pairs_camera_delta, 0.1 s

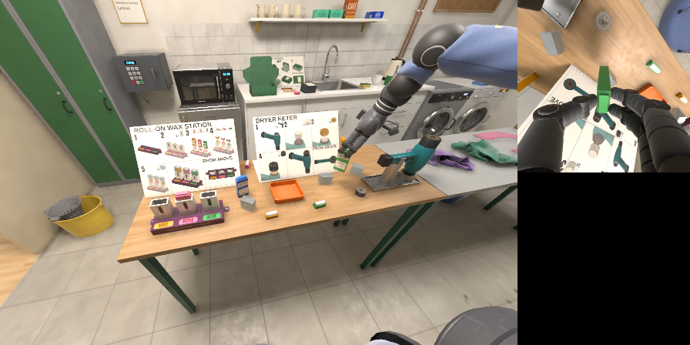R 352 -91 689, -24 61 76, -63 50 -60, 17, tips 0 -21 176, 15 18 178, -15 19 178. Base. Head -8 39. Camera 560, -1 -78 -63

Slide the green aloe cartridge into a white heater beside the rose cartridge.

position x=-59 y=-7 z=-27 rotation rx=-0.6 ry=-4.8 rz=-3.9 grip=-15 thumb thumb_x=+0 thumb_y=+13 thumb_z=-5 index index_x=+0 index_y=-11 index_z=-4 middle middle_x=+0 middle_y=-9 middle_z=-3 | base forward=+0 left=+0 turn_left=+0.0
